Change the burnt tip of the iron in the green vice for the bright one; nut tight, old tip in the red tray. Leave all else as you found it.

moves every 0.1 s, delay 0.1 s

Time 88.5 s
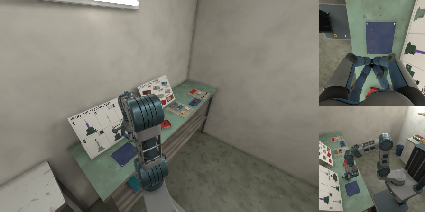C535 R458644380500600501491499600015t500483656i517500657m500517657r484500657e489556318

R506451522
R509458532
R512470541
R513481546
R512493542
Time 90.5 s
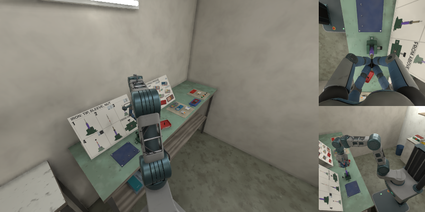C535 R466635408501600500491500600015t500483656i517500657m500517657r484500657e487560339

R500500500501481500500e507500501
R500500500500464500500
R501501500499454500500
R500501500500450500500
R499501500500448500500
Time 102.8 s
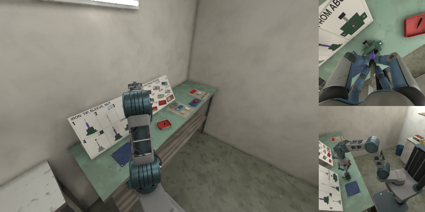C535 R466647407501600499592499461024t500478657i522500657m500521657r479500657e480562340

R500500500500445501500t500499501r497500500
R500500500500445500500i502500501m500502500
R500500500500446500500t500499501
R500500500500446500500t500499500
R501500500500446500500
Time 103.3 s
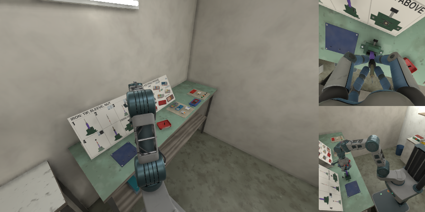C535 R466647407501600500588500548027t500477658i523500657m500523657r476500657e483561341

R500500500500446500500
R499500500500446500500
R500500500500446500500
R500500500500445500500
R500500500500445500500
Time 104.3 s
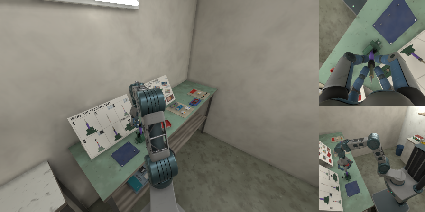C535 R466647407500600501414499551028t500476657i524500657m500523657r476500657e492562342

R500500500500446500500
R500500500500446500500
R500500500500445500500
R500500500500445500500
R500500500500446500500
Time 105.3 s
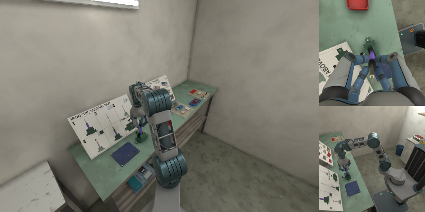C535 R466647407500600499483499401023t500479657i521500657m500521657r479500657e497564345

R500500500500490500500t500505500i495500500m500496500r505500500
Rt500500499i501500500m500496501r505500500
Rt500502499i498500499m500499500r502500499
Rt500508496i489500494m500491495r510500494
R500500500500510500500t500513494i481500491m500485491r516500491
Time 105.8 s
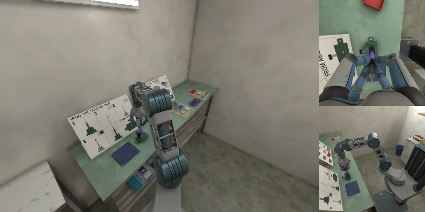C535 R466647407500600499499499400018t500481658i520500658m500518658r482500658e497564345

R500500500500524500500
R500500499501538500500m500485492
R500500499501548500500t500512494i481500490m500483491r518500491
R500500499500553500500t500514493i479500489m500481490r520500489
R500500499499555500500t500515493i478500488m500480489r521500488e498499500
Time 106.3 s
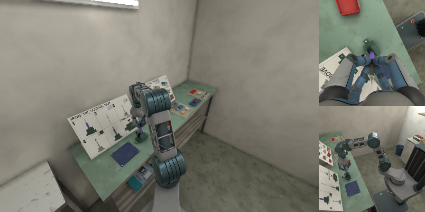C535 R466648407500600500434500425015t500483657i517500657m500517656r483500657e495563344

R500500499500555500500
R500500499500555500500
R500500499500555500500
R500500499500555500500
R500500499500555500500
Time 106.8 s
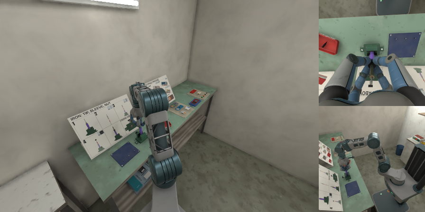C535 R466648407500600501400500506015t500483657i517500657m500517657r483500657e494562343

R499500499499555500500
R499500499499555500500
R499500499500555500500
R499500499500555500500
R499500499500555500500
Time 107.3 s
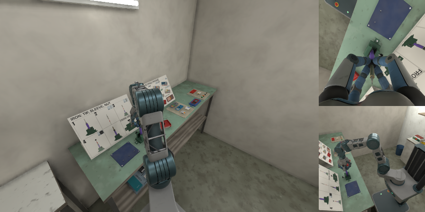C535 R466648407500600501452500588015t500483657i517500657m500517657r483500657e490561342

R499500499500555500500
R499500499500555500500
R499500499500555500500
R499500499500555500500e496500498
R499500499500555500500
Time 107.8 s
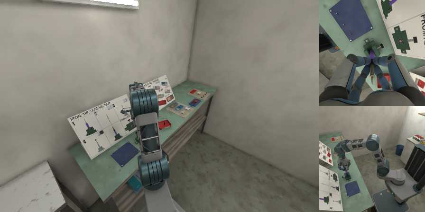C535 R466648407501600500558500581015t500484657i517500657m500517657r483500657e485561341

R499500499500554500500m500479488
R499500499500554500500
R499500499500555500500
R499500499500555500500
R499500499500555500500
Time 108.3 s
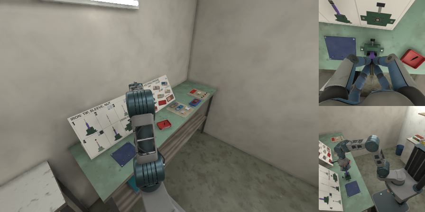C535 R466648407500600500600500504015t500484657i517500657m500517657r483500657e482562340

R499500499500555500500
R499500500500555500500t500512493i480500489m500481489r519500489
R499500500500549500500t500506498i491500496m500491496r509500496
R499500499500539500500t500499500i501500500m500501500r499500500
R499500500500515500500t500498500i503500500m500503500r497500500
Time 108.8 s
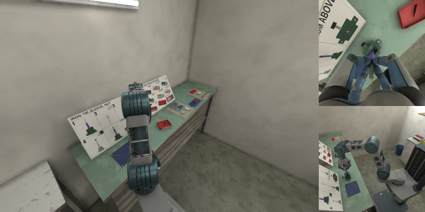C535 R466648407500600500562500421016t500483658i518500657m500517657r483500657e479562339

R499500500500487500500t500496500i504500500m500505500r495500500
R500500500500464500500t500494500i505500500m500506500r494500500
R500500500500452500500t500495500i504500499
R500500500500447500500m500502500
R500500500500445500500i501500500e509498503
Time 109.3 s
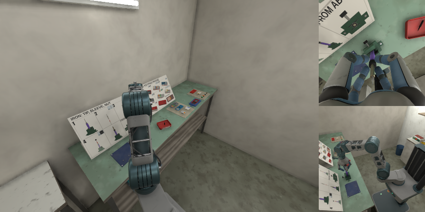C535 R466648407500600499590500456029t500476658i524500657m500524657r477500657e479562340

R500499500500445500500
R501500500500445500500
R500500500500445500500i499500500
R500500500500445500500
R500500500500445500500
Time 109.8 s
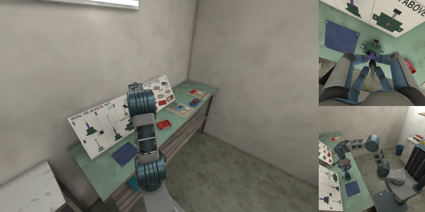C535 R466648407501600500579499561030t500476658i524500657m500524657r476500657e484561341

R500500500500445500500
R500499500500446500500
R501499500500446500500
R500500500500445500500
R500500500499445500500
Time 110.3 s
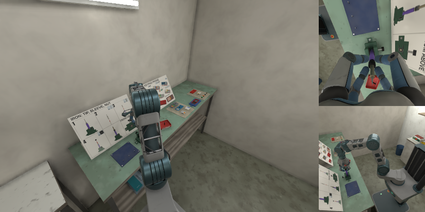C535 R466648407501600501491499600030t500476658i524500657m500524657r476500657e487561341

R500500500499445500500
R500500501500445500500e511502504
R500500500500445500500
R501500500500446500500
R500500500500446500500
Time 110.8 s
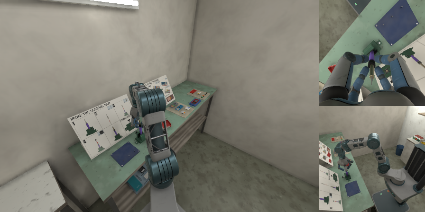C535 R466648407500600501416500554030t500476658i524500657m500524657r476500657e491562343

R499500500500445500500
R500500500500445500500
R500500500500445500500
R500500499500445500500
R500500500500446500500
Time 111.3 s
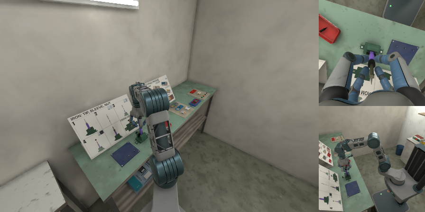C535 R466648407500600500414500448030t500476658i524500657m500524657r476500657e495563344

R500500500500446500500
R500500500500445500500t500503500i498500500m500498500r502500500
R500500500500451500500t500505500i495500500m500496500r505500500
R500499500500460500500t500505500
R500500500500475500500t500505500i495500500m500496500r505500500
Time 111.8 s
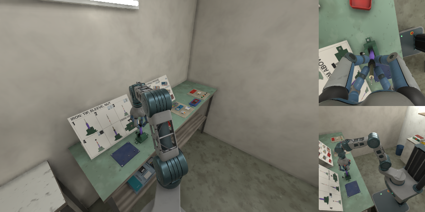C535 R466648407500600500482500402024t500479658i521500657m500522657r479500657e497563345

R500500500500490500500t500505500i495500500m500496500r505500500
Rt500500499i501500500m500496500r505500500
R500500499500500500500t500499499m500496500r500500499
Rt500506497i492500496m500495497r506500496
Rt500512495i483500492m500489494r513500493
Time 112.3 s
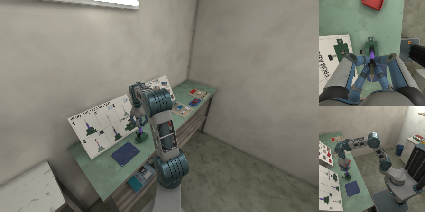C535 R466648407500600500497500400019t500480658i520500658m500518658r482500658e497564345

R500500500500510500500t500510496i487500495m500492495r511500495
R500500500500524500500t500510496i487500494m500489495r513500494
R500500500500538500500t500512495i485500493m500487493r515500493
R500500500500548500500t500513494i482500491m500485492r517500491
R500500500500553500500t500514493i480500489m500482490r519500489
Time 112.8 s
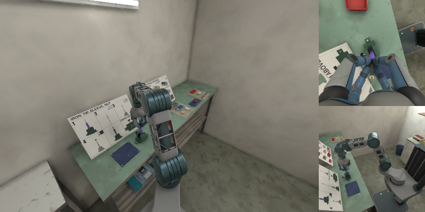C535 R466648407500600500449500414015t500483657i517500657m500517657r483500657e496563345

R499500499500555500500t500515492i478500488m500480489r521499488
R499500500500555500500m500480488r522499488
R500500500500555500500e498499499
R500500500500555500500
R500500500500555500500
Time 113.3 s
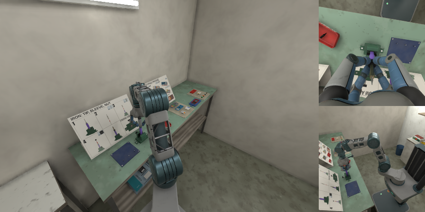C535 R466648407500600501400500497015t500483657i517500657m500517656r484500657e493562344

R500500500500555500500
R500500499500555500500
R500500499500555500500
R500500500500555500500
R500500500500555500500
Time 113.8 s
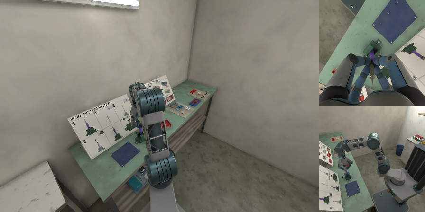C535 R466648407500600501445500583015t500483657i517500657m500517656r484500657e490562342

R500500500500555500500
R500500499500555500500
R500500499500555500500
R500500499500555500500
R500500499500555500500
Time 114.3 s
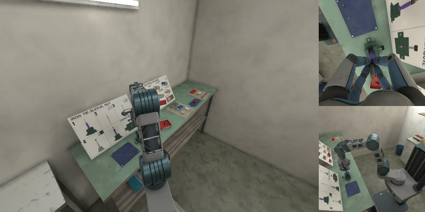C535 R466648407501600500532500595015t500484657i517500657m500517656r484500657e486561341

R500500499500555500500
R500500499500555500500i477499487m499480489r521499488
R500500499500555500500e496500498
R500500499500555500500
R500500499500555500500
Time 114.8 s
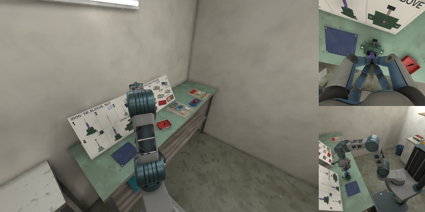C535 R466648407500600499597500523015t500483657i517500657m500517656r484500657e483562341

R500500499500555499500
R500500499500555499500
R500500499500555500500t500513494i479499488m499482490r519499489
R500500499500549500500t500506498i490500496m500492496r509500496
R500500499500540500500t500499500i501500500m500501500r499500500
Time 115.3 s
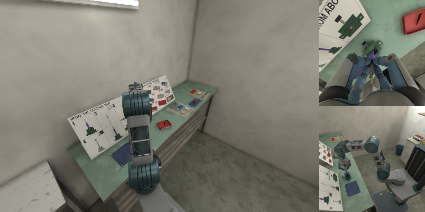C535 R466648407500600500572500431015t500483657i517500657m500517656r484500657e479562339

R499500499500515500500t500498500i503500500m500503500r497500500
R500500499500487500500t500496499i504500500m500505500r496500500
R500500500500464499500i504500500r496500500
R500500500500451499500t500497500m500502500r497500500
R500500500500446500500t500498500m500501500r497500500
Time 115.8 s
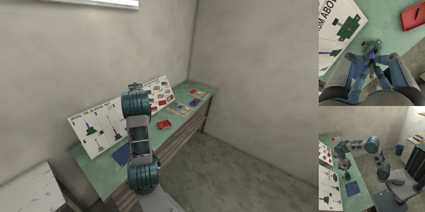C535 R466648407500600500579500438024t500479657i522500658m500522657r479500657e479562339

R501500500500445500500e510499503
R500500500500445500500t500499500m500502500
R500500500500445500500m500502501
R499499501500445500500
R500499501499445500500
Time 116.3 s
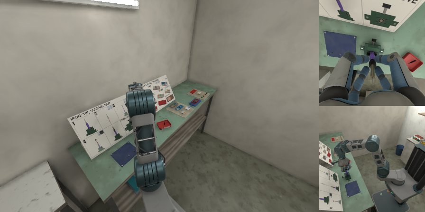C535 R466648407501600500590499543028t500477657i524500658m500524657r477500657e483561340

R501500500499445500500r499500500
R500500500500445500500
R500500500500445501500
R500500500500445500500
R500500500500446500500
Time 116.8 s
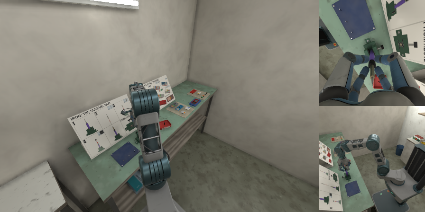C535 R466648407500600500521500598029t500477657i524500658m500524657r476500657e486561341

R500500500500446500500
R500500500500445500500
R500500500500445500500
R500500500500445500500
R500500500500445500500
